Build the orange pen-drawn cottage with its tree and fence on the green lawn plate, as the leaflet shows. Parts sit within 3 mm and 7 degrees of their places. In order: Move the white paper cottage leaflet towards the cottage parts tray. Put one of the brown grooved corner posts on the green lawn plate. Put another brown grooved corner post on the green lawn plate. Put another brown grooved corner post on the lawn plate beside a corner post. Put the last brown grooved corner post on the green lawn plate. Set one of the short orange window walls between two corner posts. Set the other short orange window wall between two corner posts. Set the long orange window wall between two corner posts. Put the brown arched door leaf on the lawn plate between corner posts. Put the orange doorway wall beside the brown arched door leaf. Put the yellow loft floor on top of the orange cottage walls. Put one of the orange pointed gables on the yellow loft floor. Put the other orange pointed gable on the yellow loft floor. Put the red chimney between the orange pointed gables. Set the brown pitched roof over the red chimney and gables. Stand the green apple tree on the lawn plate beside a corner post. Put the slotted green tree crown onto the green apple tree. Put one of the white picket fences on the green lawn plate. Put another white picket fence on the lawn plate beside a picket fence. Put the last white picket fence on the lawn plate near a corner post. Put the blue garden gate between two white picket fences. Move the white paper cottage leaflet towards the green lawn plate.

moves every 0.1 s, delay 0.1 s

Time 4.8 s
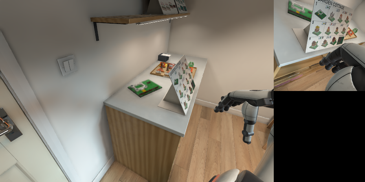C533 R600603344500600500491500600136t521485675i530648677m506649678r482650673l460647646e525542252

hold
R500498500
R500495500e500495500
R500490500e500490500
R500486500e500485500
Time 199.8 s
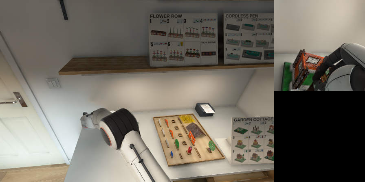C533 R458694425509596527568474569000t524572671i532589677m507545638r487547596l472549586e490582318

hold
R500499499
R500500499
R501500499
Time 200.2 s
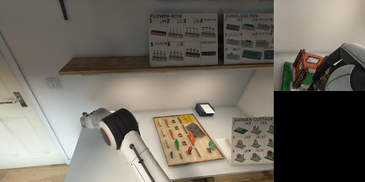C533 R458694425509596527568474569000t524572671i532589677m507545638r487547596l472549586e490582318

R501500499
R501501499
R502501500
R502500499
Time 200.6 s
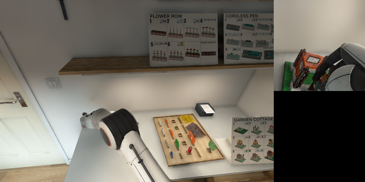C533 R458695425509596527568474569000t524572671i532589677m507545638r487547596l472549586e490582318

R502499499
R501498498
R500498498
R499498499
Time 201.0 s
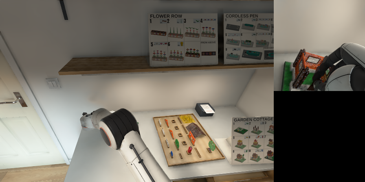C533 R458694424509596527568474569000t524572671i532589677m507545638r487547596l472549586e490582318

R499497501
hold
R501499500
R501500499
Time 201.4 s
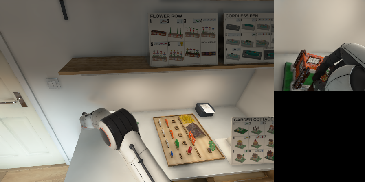C533 R457694425509596527568474569000t524572671i532589677m507545638r487547596l472549586e489582318

R501500499
R501500499
R501500499
R501500499
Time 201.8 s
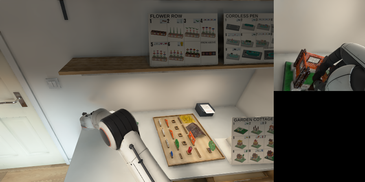C533 R457695425509596527568474569000t524572671i532589677m507545638r487547596l472549586e489582318

R501501499
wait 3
R501500499
hold
hold
R501499499
R501498500
hold
R501499500
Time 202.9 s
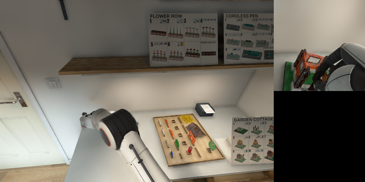C533 R457695425509596527568474569000t524572671i532589677m507545638r487547596l472549586e489582318

R501500500
hold
R501501499
R500501499
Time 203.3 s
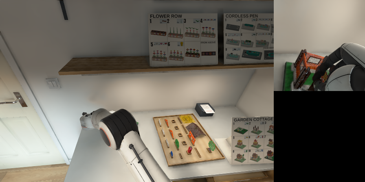C533 R457695425509596527568474569000t524572671i532589677m507545638r487547596l472549586e489583319

R500499500
R501499499
R502499499
R502500499
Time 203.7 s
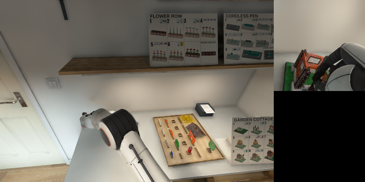C533 R457695425509596527568474569000t523572671i532589677m507545638r487547596l472549586e489583318

hold
R501501499
hold
R501499501
R502499500
